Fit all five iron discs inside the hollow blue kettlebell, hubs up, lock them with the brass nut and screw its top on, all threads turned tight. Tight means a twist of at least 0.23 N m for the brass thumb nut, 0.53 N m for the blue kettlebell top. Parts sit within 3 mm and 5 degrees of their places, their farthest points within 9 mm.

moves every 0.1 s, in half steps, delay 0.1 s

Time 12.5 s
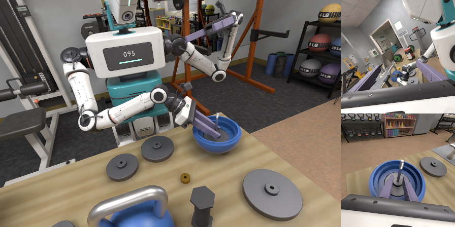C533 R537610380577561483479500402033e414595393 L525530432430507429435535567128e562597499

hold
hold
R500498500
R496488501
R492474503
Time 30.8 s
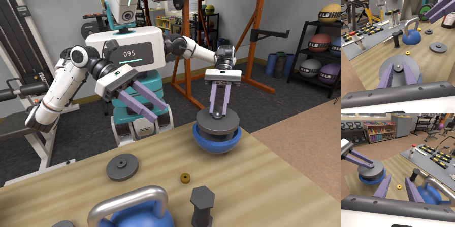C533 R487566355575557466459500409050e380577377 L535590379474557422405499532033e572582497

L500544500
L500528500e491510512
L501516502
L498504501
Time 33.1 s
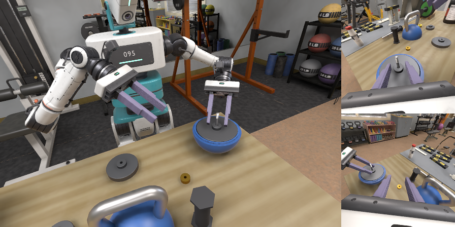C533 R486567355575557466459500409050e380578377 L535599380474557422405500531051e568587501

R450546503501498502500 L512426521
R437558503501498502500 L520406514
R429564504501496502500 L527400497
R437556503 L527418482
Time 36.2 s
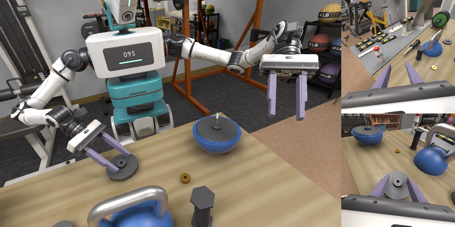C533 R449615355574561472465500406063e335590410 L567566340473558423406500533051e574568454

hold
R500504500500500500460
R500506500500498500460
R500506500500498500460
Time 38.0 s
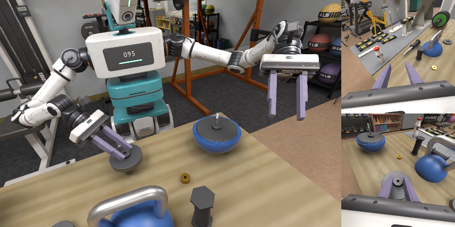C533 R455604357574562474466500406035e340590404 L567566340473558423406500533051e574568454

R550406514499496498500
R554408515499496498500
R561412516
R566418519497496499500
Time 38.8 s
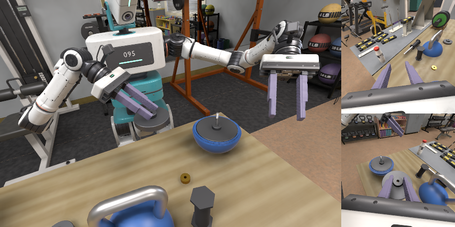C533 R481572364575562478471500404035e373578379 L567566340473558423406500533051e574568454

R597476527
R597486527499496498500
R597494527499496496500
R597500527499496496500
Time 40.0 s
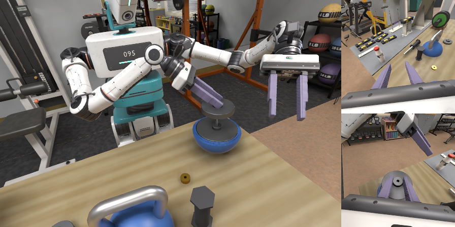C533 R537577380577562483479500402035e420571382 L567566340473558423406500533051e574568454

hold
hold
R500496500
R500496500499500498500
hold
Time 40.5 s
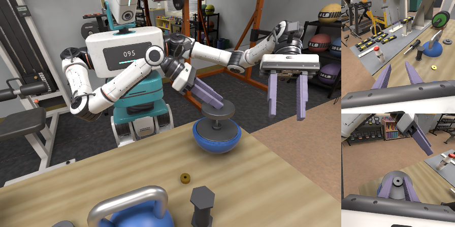C533 R537577380577562483479500402035e420572382 L567566340473558423406500533051e574568454

R498502501
R498512501
R498516501
R498516501
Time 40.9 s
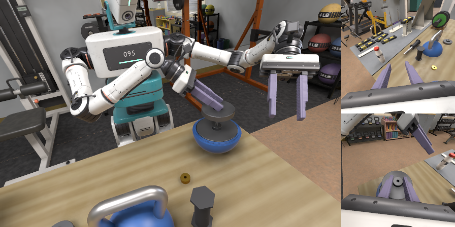C533 R537580380577562483479500402035e420573382 L567566340473558423406500533051e574568454

R499516503
R499518503
R498526501
R498536501
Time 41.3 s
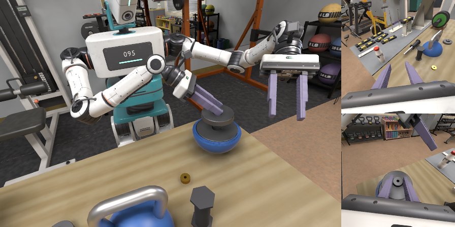C533 R537584380577562483479500402035e419576383 L567566340473558423406500533051e574568454

R499542503
R498544501
R498534501
R498520501
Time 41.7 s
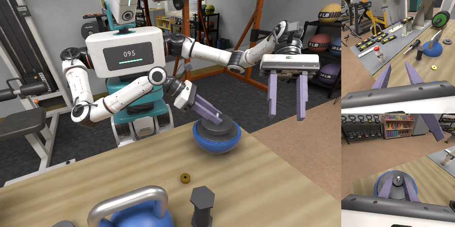C533 R537595380577562483479500402035e416581384 L567566340473558423406500533051e574568454

R498504501
hold
hold
R500502500500500500515
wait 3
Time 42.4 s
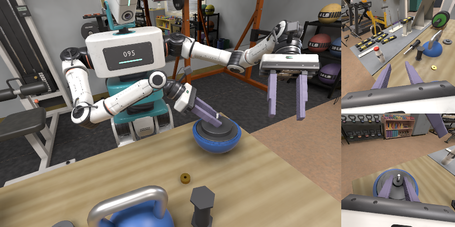C533 R537596380577561483479500402035e416583385 L567566340473558423406500533051e574568454

hold
R498502501
R498500501
R492488501
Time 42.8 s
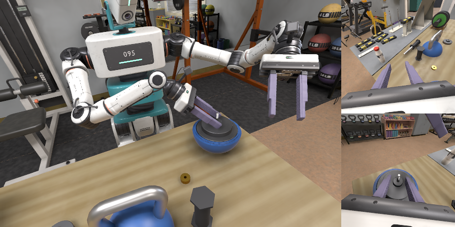C533 R537596380577561483479500402050e416583385 L567566340473558423406500533051e574568454

R479472501 L500500500
R458456496
R437450484500500500513
R419460470500504500500
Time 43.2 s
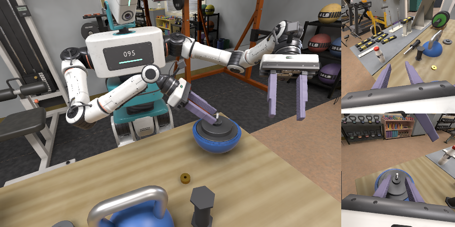C533 R531589379577561483479500402050e413581383 L567566340473557423406500533051e574568454

R410478458500508500500
R409494448500512500500
R409506441500514500500
R410514439502516499500e421520505
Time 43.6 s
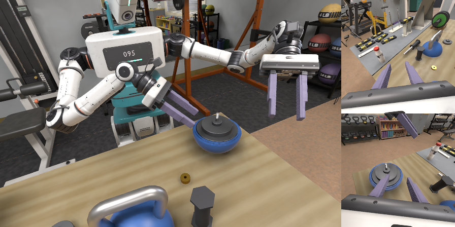C533 R511585369576561477472500404063e397581379 L567566340473557423406500533051e574568454

R412518438502518499500
R412520438500520500500
R412520438498520501500
R412520438500522500500
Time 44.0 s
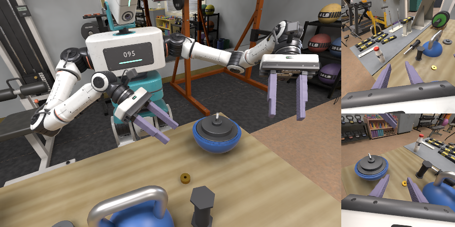C533 R492589355573560467459500409063e379585380 L567566340473557423406500533051e574568454

R411520436499522498500
R411520436499522498500
R411520436500522500500
R411520436498524501500
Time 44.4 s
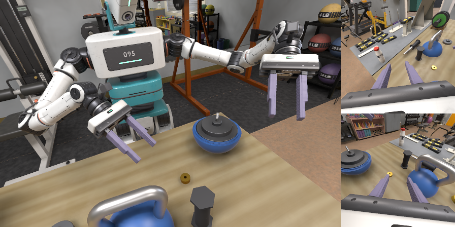C533 R472593341567559456445501417063e363586386 L567566340473557423406500533051e574568454

R411520436498524501500
R410518439499524498500
R409518437499522498500
R409520437498522501500
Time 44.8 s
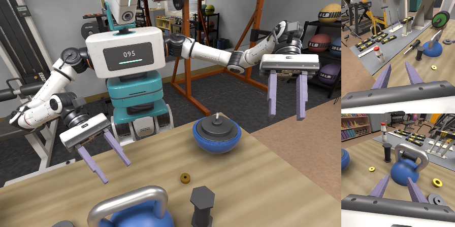C533 R453597327559559444431501428063e351586392 L567566340473557423406500533051e574568454

R410520439498522501500
R412522438500520500500
R414526437500518500500
R416532439497518499500
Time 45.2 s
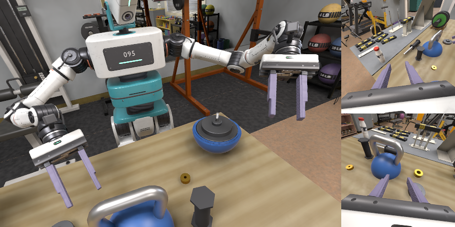C533 R436601315551558436422500438063e342584397 L567566340473557423406500533051e574568454

R423538440497518499500e482494515
R443542448498514501500
R465542462500510500500
R486538478500506500500
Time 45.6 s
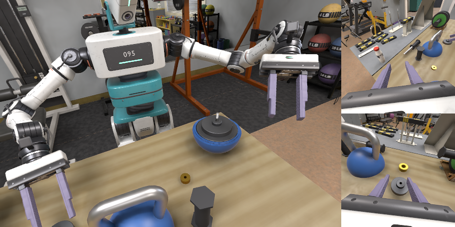C533 R419610301542557430414500448063e338583401 L567566340473557423406500533051e574568454

R498526488
R502514495
R499504498500502500500
R500500500
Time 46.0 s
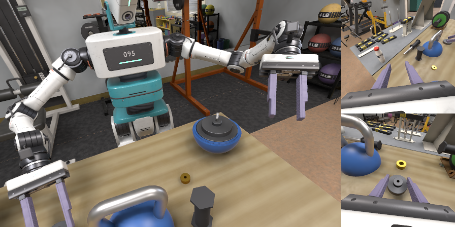C533 R418615299541557429413500450063e339585401 L567566340473558423406500533051e574568454

hold
hold
R500502500500500500460
R499506498500500500460
R499504498500500500460
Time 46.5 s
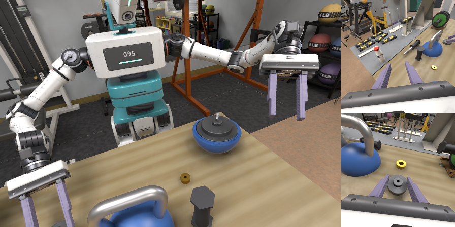C533 R418616298541557429413500451063e340586401 L567566340473558423406500533051e574568454

hold
R502500499500500500460
R500500500500500500465
hold
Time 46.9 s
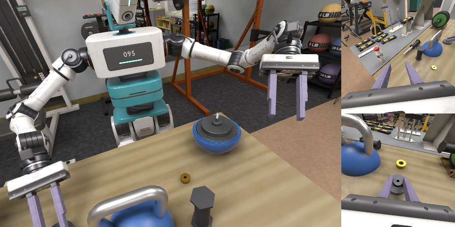C533 R418616298541557429413500450035e340586401 L567566340473558423406500533051e574568454

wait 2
R511490507500498500500
R522476513500496500500
R538452523498494501500
R549434531498490501500
R558426539500488500500
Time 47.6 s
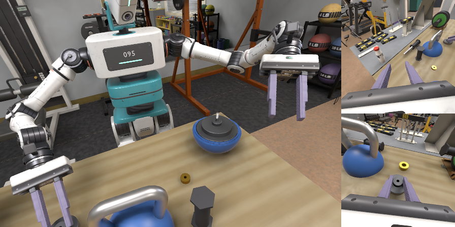C533 R423611301542558430414500448035e340585400 L567566340473558423406500533051e574568454

R564424541499486498500
R566424542499486498500
R567426544499484498500
R569430545500482500500
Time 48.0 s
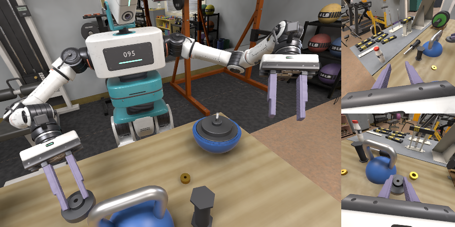C533 R436596310549558435420500440035e345582394 L567566340473558423406500533051e574568454

R574436548500482500500
R580442550499482498500
R581452554499482498500
R583460555498480501500
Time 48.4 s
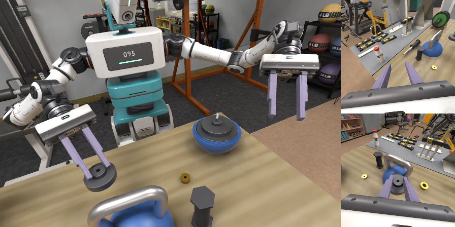C533 R452582321557558442428500430035e353579386 L567566340473558423406500533051e574568454

R587466558498480501500
R589476559499480498500
R589482559499480498500
R589490559499480498500
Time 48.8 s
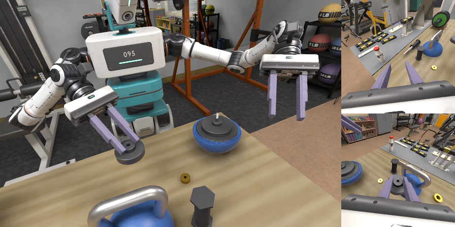C533 R471575334565557450439500420035e366577380 L567566340473558423406500533051e574568454

R590496561499480498500
R590498561499480498500
R588498562500480500500
R588498562500482500500
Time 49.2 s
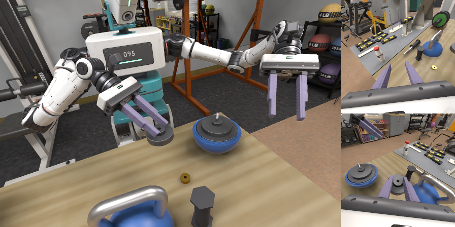C533 R490574347572557460452500412035e380577377 L567566340473558423406500533051e574568454

R588498562500482500500
R587498560500484500500
R587498560499484498500
R587498560501484497500
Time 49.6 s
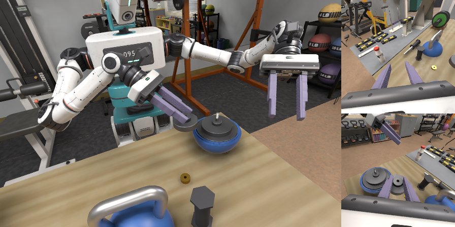C533 R507574359576558470463500407035e396576376 L567566340473558423406500533051e574568454

R587500560501486497500
R584502557500488500500
R576506551499488498500
R554510538499492498500
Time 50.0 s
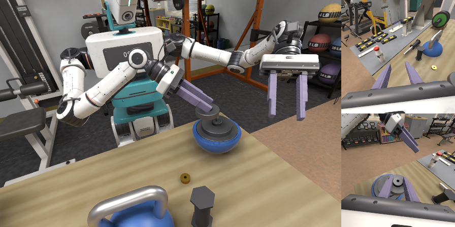C533 R529574374579558479474500403035e411573379 L567566340473558423406500533051e574568454

R532512523499496498500
R512506510500498500500
hold
hold
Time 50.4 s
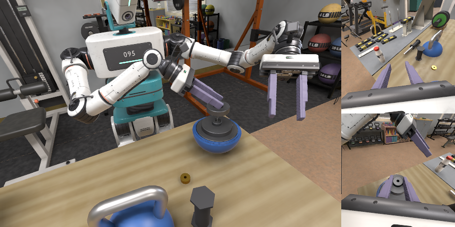C533 R537577380580557482479500402035e418573382 L567566340473558423406500533051e574568454

R499498498
hold
hold
R499506503
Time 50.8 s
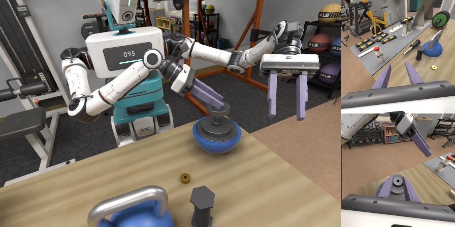C533 R537577380580557482479500402035e418573382 L567566340473558423406500533051e574568454

R499516503
R498522501
R500520500
R500520500
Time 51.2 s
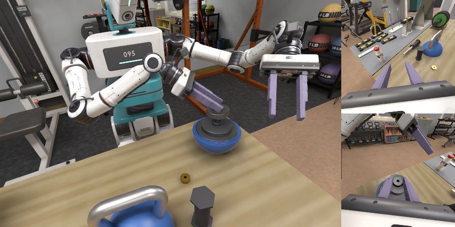C533 R537580380580557482479500402035e417575382 L567566340473558423406500533051e574568454

R500522500
R498532501
R498538501
R500534500
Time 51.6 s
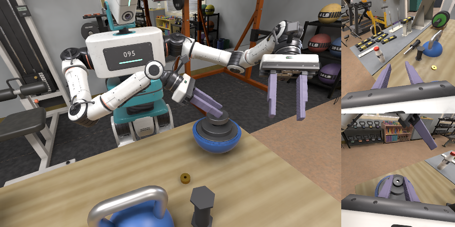C533 R537587380580557482479500402035e416578383 L567566340473558423406500533051e574568454

R500524500
hold
hold
R498500501
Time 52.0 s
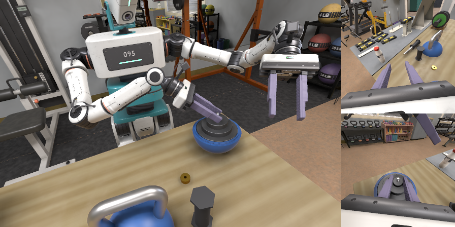C533 R537591380580557482479500402035e415581384 L567566340473558423406500533051e574568454

hold
R500502500500500500515
hold
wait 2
R498498501 L498502501500500500513
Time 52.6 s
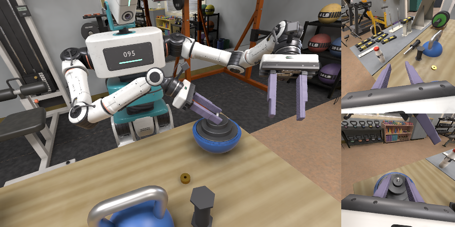C533 R537591380580557482479500402050e414582384 L567566340473558423406500533051e574568454

R490488501 L487510498502496499500
R480472503 L474520499506492498500
R463452505 L454534497513486495500
R449436506 L440546498520480495500
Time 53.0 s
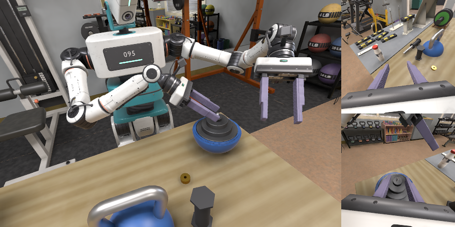C533 R534587381580557482479500402050e413581383 L563569340477560424404500529064e574569455

R435430498500504500500 L435548498524476496500
R428432490500506500500 L438548499526474495500
R419442482500508500500 L441546500524474496500
R412456479501510502500 L443544501525474498500
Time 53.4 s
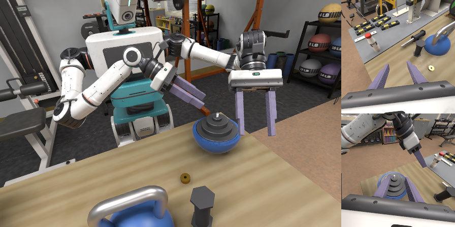C533 R520572379580557480475500403050e406575378 L549580339493574433401500511064e571569448

R404470475501512502500 L446542502525474499500
R401484474500512500500 L448540502526474501500
R399494473500512500500 L448540502526474501500
R399500473501512502500 L446540502526474501500
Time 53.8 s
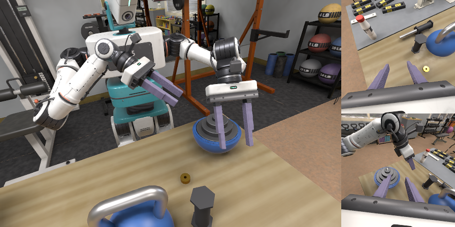C533 R499566374578557473467500406050e391574375 L537589339505585448400500491064e563569436

R404502475501512502500 L446540504525474504500
R413502476503510501500 L446538504525474506500
R434502481 L444540503524474508500e448490455
R457502488500502500500 L442540504524474508500e447488459
